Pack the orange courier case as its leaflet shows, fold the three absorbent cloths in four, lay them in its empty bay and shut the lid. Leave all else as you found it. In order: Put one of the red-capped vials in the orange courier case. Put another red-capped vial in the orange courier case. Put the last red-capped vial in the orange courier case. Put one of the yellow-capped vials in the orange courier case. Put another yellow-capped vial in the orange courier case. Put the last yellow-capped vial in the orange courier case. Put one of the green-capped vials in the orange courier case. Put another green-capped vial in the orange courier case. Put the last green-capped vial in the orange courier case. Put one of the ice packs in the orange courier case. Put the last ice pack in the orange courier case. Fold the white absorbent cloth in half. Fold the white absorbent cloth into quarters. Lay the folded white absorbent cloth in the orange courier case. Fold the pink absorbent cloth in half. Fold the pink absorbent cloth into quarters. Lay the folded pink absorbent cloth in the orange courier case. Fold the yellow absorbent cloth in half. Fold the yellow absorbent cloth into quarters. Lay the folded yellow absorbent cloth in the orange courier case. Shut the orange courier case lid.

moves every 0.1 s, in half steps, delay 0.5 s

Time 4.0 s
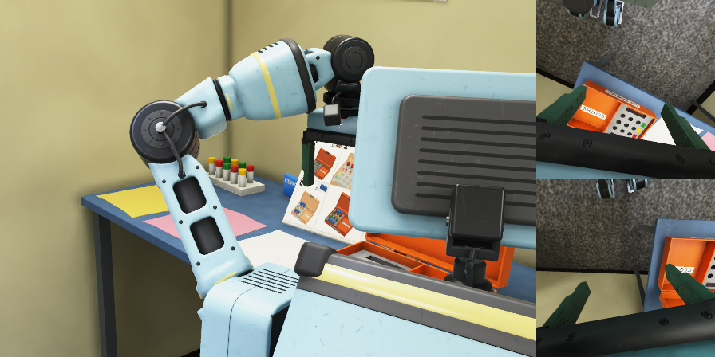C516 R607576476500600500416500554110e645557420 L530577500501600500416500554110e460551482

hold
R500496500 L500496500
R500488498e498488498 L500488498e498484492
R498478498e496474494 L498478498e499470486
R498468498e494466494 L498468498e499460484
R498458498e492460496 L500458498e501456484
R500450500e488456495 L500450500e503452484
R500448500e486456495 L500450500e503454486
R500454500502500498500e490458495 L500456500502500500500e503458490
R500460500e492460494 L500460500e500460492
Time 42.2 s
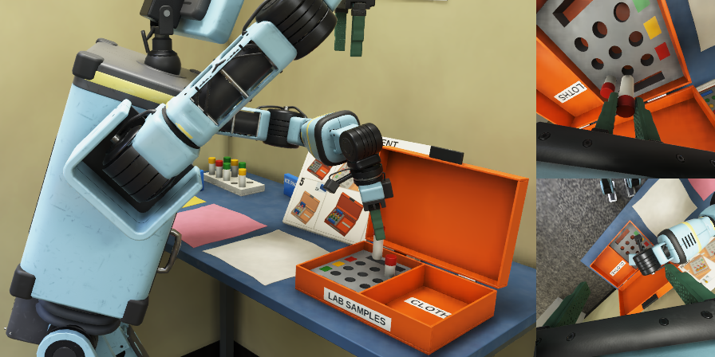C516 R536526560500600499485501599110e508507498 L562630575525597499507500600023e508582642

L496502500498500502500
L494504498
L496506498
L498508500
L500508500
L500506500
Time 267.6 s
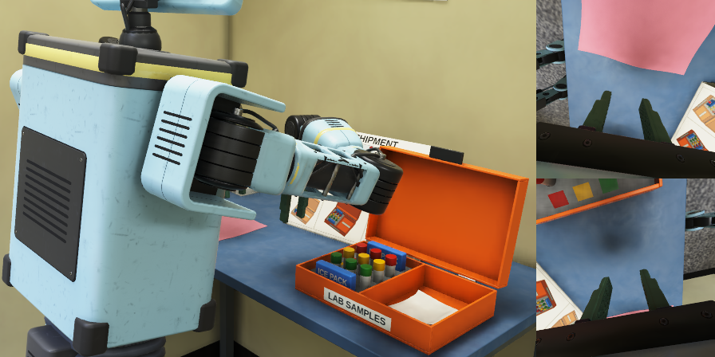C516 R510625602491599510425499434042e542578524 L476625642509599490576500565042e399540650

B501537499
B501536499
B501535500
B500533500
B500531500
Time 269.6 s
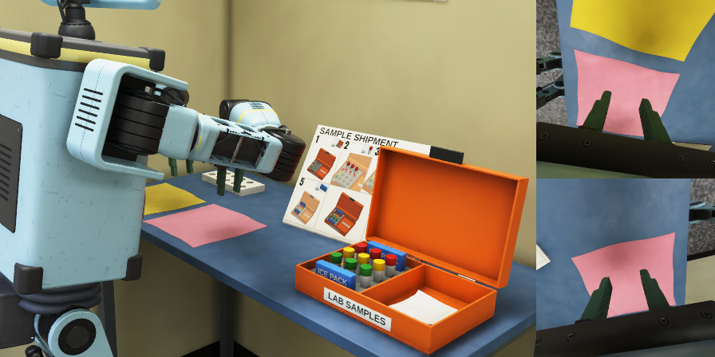C516 R473625647491599510424499435042e504578568 L438626687509599490576500565042e362540695

R502564502 L500564502500498500500
R504576502 L502574500
R504572504502498500500 L504572502
R500560502 L500560502
R500544502 L500544502
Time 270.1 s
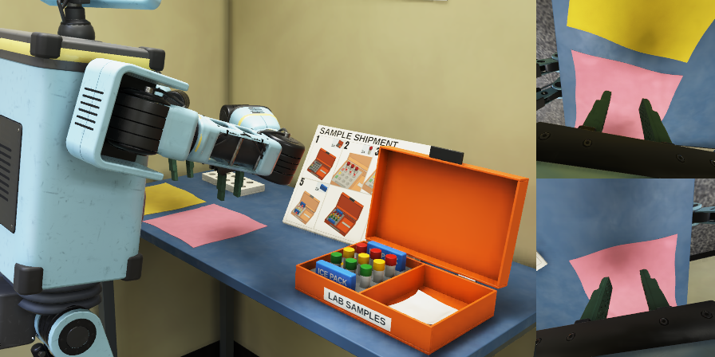C516 R473631646491599510424499435042e503581568 L439632687509599490576500565042e363545696

R500534500 L500532500
R500530500 L500528498
R502526500 L500526500e512508499
R500522500 L500522500
R500514500 L500512500
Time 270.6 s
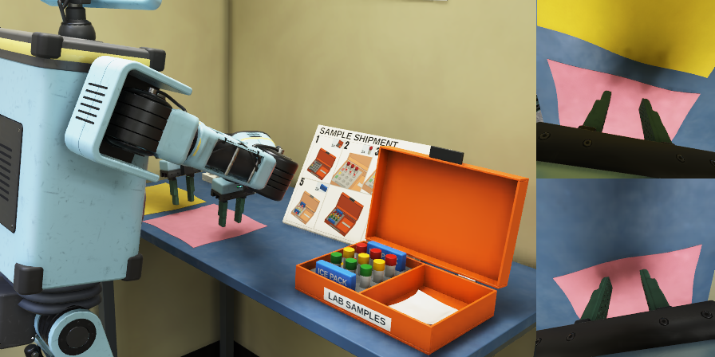C516 R474649647490599510425499434042e499589567 L439649687509599489575500566042e368554696

hold
L500502500
hold
R500504500500500500493 L500502502500500500493
hold
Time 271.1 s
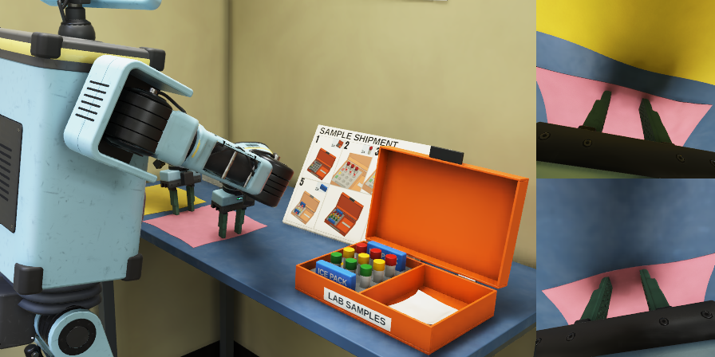C516 R474655647490599511425500434042e498592567 L439655687509599490575500566042e370557695

hold
R500504498500500500496 L500504500500500500496
hold
hold
R500504500500500500493 L500504500500500502493
hold
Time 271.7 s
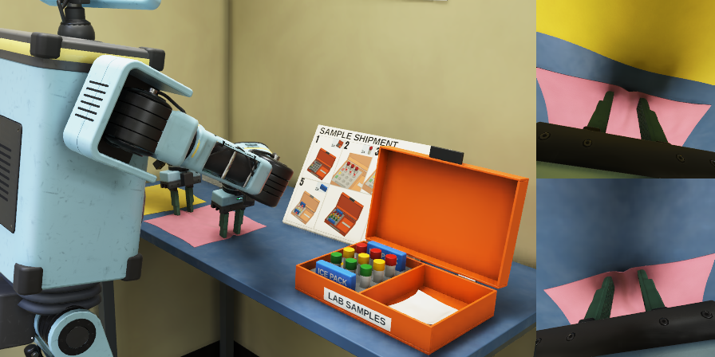C516 R474655647490599511425500434035e498592567 L439655687509599490575500566035e370557695

hold
hold
R500504500498500500494 L500504500500500500494
hold
R502504500500500500500
